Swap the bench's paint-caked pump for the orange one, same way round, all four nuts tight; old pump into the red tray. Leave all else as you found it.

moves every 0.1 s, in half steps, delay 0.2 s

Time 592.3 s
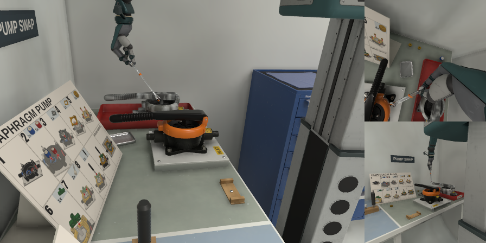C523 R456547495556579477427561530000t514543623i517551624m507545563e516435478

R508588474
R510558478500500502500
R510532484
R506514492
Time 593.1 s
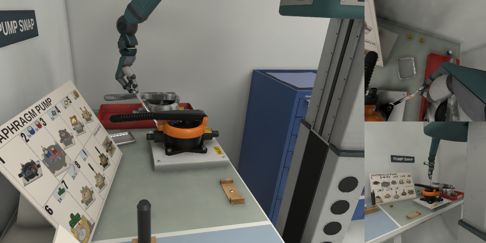C523 R458572492555580475427561532000t514543623i517551624m507545563e514454478

R524506496500504502500
R526512496
R520516496500502500500
R516512506500510500500
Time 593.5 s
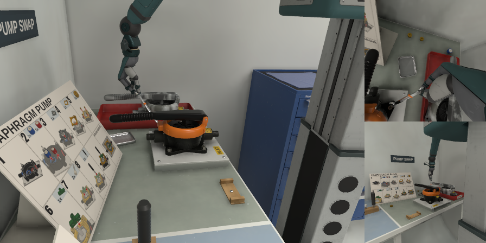C523 R461573491554580475427560534000t514543623i517551624m507545563e515451478

R516506520500522498500
R537504543498548498500
R559502557500572498500
R585502561500592498500
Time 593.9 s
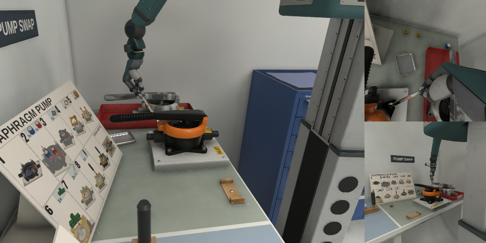C523 R464575493552580471430560539000t514543623i517551624m507545563e515450480

R605502552500604498500
R617502534500608498500
R622500510500608500500
R622500486500608500500
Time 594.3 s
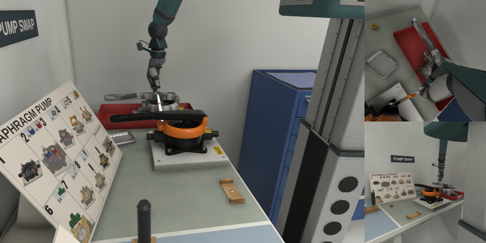C523 R482575504521579443474561575000t514543623i517551624m507545563e521442490

R615498460500610498500
R605498438500610498500
R589500428500600500500
R551498453500560500500
